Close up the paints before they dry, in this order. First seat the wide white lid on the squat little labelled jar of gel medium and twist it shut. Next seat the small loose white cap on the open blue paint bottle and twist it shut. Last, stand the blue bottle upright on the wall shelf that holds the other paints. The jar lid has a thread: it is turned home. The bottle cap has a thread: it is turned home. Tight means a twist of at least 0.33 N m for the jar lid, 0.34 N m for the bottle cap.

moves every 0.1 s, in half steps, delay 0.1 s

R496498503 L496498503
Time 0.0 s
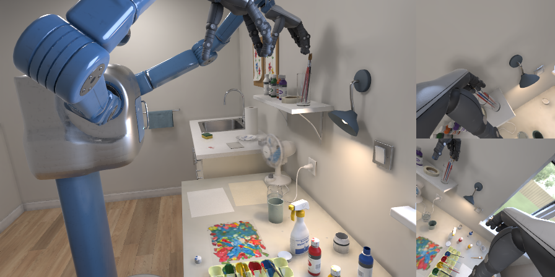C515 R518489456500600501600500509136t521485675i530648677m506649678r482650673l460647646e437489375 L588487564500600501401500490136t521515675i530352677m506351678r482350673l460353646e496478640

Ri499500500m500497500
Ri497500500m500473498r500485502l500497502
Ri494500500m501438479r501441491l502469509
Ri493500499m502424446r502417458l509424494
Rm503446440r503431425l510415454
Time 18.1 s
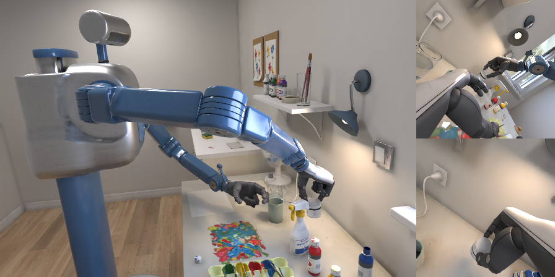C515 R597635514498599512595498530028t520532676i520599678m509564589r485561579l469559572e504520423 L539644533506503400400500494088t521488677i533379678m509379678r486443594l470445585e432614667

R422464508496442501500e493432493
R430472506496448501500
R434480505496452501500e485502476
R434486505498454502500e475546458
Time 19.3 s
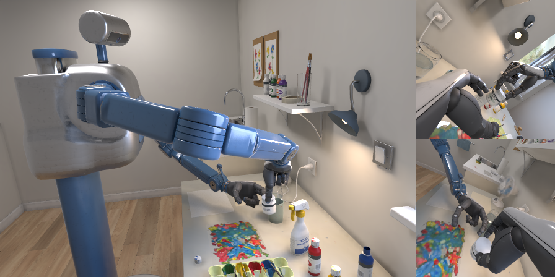C515 R549631514484599501511501599028t521532676i521599678m509564589r485561579l469559572e491536407 L539644533506504400400500494088t521488677i533379678m509379678r486443594l470445585e432615667

R453508499502472508500
R478502502501486504500
hold
hold
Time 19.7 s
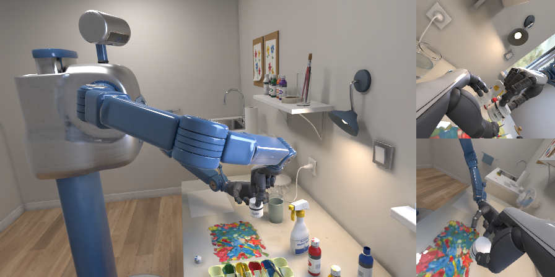C515 R541633514481598499493500600028t521532676i523599678m509564589r485561579l469559572e491538408 L539644533506504400400500494088t521488677i533379678m509379678r486443594l470445585e432615667

hold
R498496500500500502500
hold
L496498503
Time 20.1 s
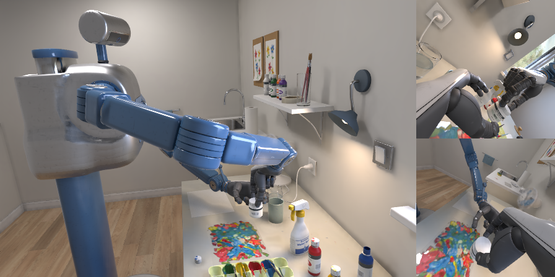C515 R541633514479598499493500600028t521532676i523599678m509564589r485561579l469559572e491538408 L539644533506504400400500494088t521488677i533379678m509379678r486443594l470445585e432615667

hold
hold
hold
L497500484t500498500i500503500m500503500
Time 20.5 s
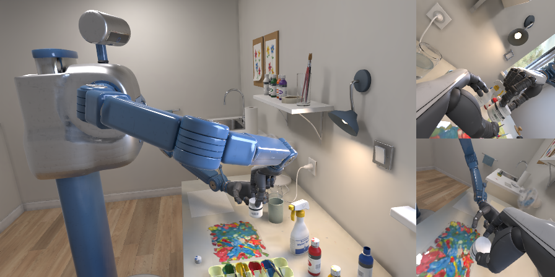C515 R541633514479598499493500600028t521532676i523599678m509564589r485561579l469559572e491538408 L539644534506504400400500494088t521488677i533379678m509379678r486443594l470445585e432615667

L497504466t500496500i500505500m500505500
L496508448t500496500i500505500
L497510445t500496500i500505500m500505500
L496510448t500496500i500505500m500505500
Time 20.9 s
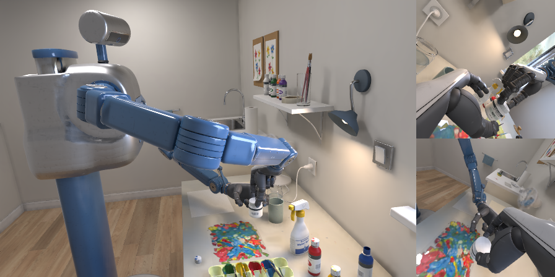C515 R541633514479598499493500600028t521532676i523599678m509564589r485561579l469559572e491538408 L539646526506503400400500494079t521485677i533384678m509384678r486443594l470445585e432618659

L496506460t500496500i500505500m500505500
Rt506542487 L498502470t500496500i500505500m500505500
L500498478t500496500i500505500m500505500
L500498488t500496500i500505500m500505500
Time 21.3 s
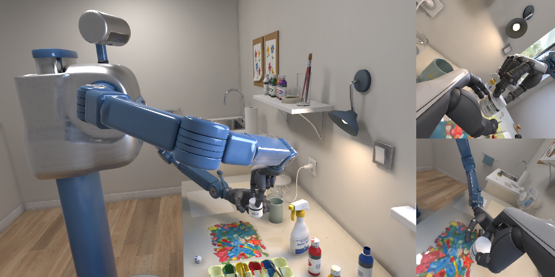C515 R541633514479598499493500600028t522532676i523599678m509564589r485561579l469559572e491538408 L539647518506503400400500494068t521480677i533390678m509391678r486443594l470445585e433621653

Lt500496500i500505500m500505500
Lt500496500i500505500m500505500
Lt500495500i500499500m500505500
Lt500495500m500505500
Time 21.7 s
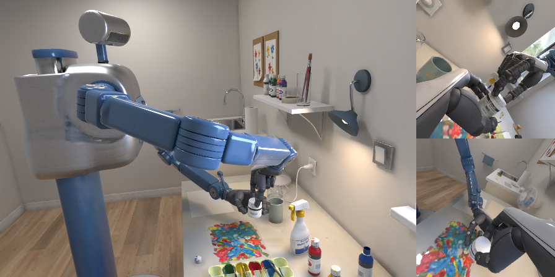C515 R541633514479598499493500600028t523532677i523599678m509564589r485561579l469559572e491538408 L539647516506504400400500494058t522475677i533395678m508397678r486443594l470445585e432622652

Lt500495500m501500500
Lt500499500i500501500m501500500
L498496500t501485497i500508499m500507498r500500498l500499498
Lt502471493i499516497m499516495r500500496l500500496
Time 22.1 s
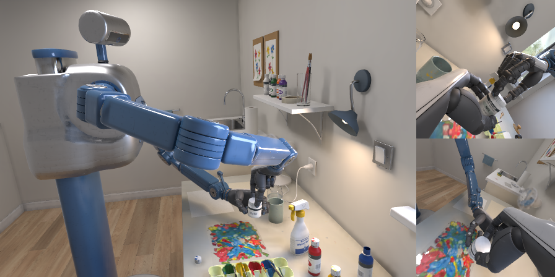C515 R541633514479598499493500600028t523532677i523599678m509564589r485561579l469559572e491538408 L539647517506504400400500494055t522472677i533394678m509397678r486443594l470445585e432622652

Lt503460488i498520495m499521492r500500496l501500496
Lt504462489i498519496r500500496l501499496
Lt504461489i498520496m499522493r500500496l501499496
Lt504461488r500500496
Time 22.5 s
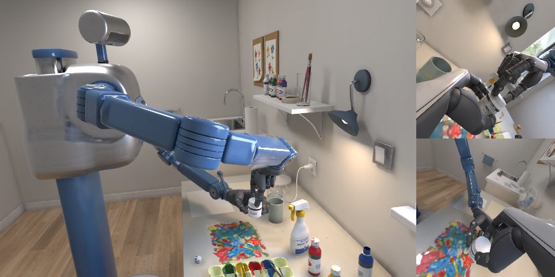C515 R541633514479598499493500600028t524532677i523599678m509564589r485561579l469559572e491538408 L539647516506504400400500494050t521469676i533397678m509399677r486443589l470444579e432622652

Lr500499496l500499497
R498498502500504500500 Lt504460488r500499496l500499497
R498498500500528498500
R498498498500552498500e473478465 Lr499499496l500499497
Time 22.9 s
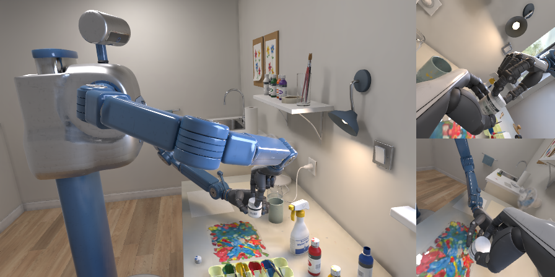C515 R541633514479598499496500600028t523532677i523599678m509564589r485561579l469559572e490538406 L539647516506504400400500494050t521469676i533397678m509399678r486442584l470442575e432622652

R497498496500566498500
R497496496500562498500 L496496501
R496498499502552498500e481470477 Lt504461488r500498499l500499499
R498498500502542498500
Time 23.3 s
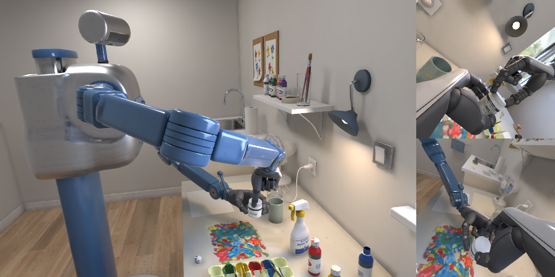C515 R541633513480598507538501593028t524532677i523599678m509564589r485561579l469559572e484531399 L539647516506504400400500494050t521469676i533397678m509399678r486442581l469441573e433622652

R498498500502540498500e494466491
R496496501502540498500e493486493 Lr499498499
R494496501502538498500e483510485
R494498501502540498500e474542481
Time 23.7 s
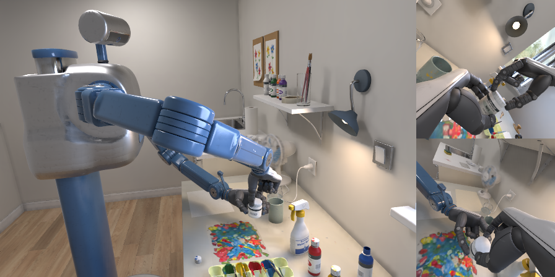C515 R541633513484598512563501578028t523532677i523599678m509564589r485561579l469559572e481527396 L540647517506504400400500494049t521469676i533397678m509399678r485439580l469441572e433621652

R494498501502544498500e470558482
R496498501500546498500e470562484
R496498503500546498500
R498498502502546498500
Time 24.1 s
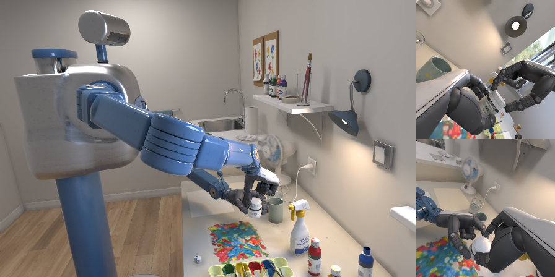C515 R540633513488598516583501556028t523532677i523599678m509564589r485561579l469559572e475538392 L539647516506504400400500494049t520468676i533397678m509398678r485439580l469440572e433622652

R496498501502554498500
R496498501499564496500
R496498501499570496500e515546525 Lt507461488m499523491
R496498503499580496500
